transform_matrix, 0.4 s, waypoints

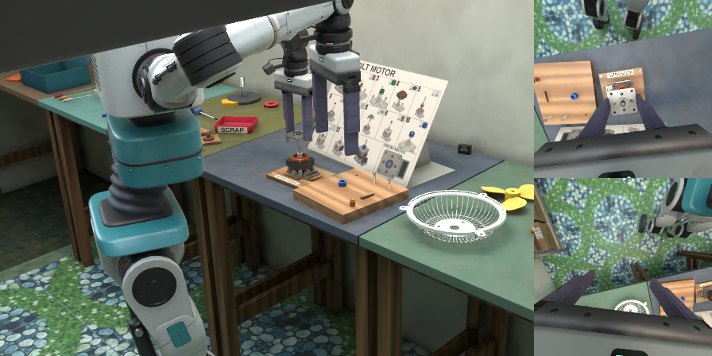R 331 -386 319, 0 0 -100, 0 100 0, 128. L 452 158 135, 0 0 -100, -38 93 0, 58. Base. Camera -156 -1532 771, 27 88 -39, 95 -31 -6
right matrix: -1.000 -0.002 0.001 0.331 -0.002 1.000 0.001 -0.386 -0.001 0.001 -1.000 0.319; gripper: 0.128
left matrix: -0.927 -0.376 -0.001 0.452 -0.376 0.927 0.002 0.158 0.000 0.002 -1.000 0.135; gripper: 0.058
base: 0.000 0.000 0.000

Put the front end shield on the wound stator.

right matrix: -1.000 -0.002 0.001 0.330 -0.002 1.000 0.001 -0.386 -0.001 0.001 -1.000 0.319
left matrix: -0.926 -0.376 -0.001 0.452 -0.376 0.926 0.002 0.158 0.000 0.002 -1.000 0.095; gripper: 0.048
